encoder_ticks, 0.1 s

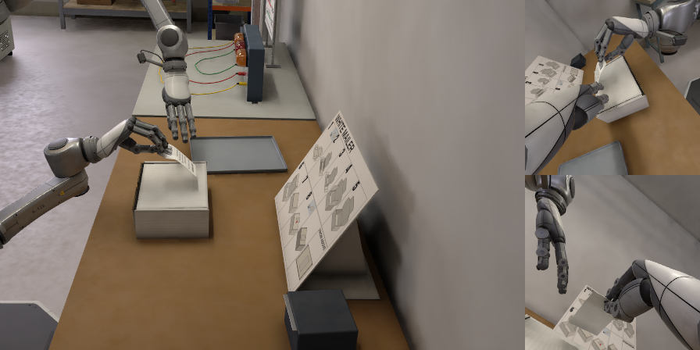R joints 4 12 -42 110 -85 -43 85, 568 -47 185, 93 2 -38, 37 2 93, 0, tips 17 43 133, 25 54 136, 6 56 135, -11 50 130. L joints 105 58 -133 100 -24 23 109, 582 156 152, -3 12 -99, -24 96 12, 39, tips 31 -105 101, 29 -154 105, 5 -165 110, -19 -157 105. Torso joints 736. Base. Camera 695 -1351 779, 9 89 -46, 100 -7 5
2094,2185,1569,3298,1079,1557,3013,0,17,43,133,25,54,136,6,56,135,-11,50,130,3242,2704,533,3189,1774,2304,3290,39,31,-105,101,29,-154,105,5,-165,110,-19,-157,105,736,0,0,2048

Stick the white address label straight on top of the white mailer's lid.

2093,2188,1571,3298,1079,1558,3016,0,15,55,130,24,47,134,7,53,133,-12,50,130,3242,2702,533,3189,1774,2303,3291,38,31,-105,101,28,-155,105,5,-165,110,-19,-157,105,736,0,0,2048
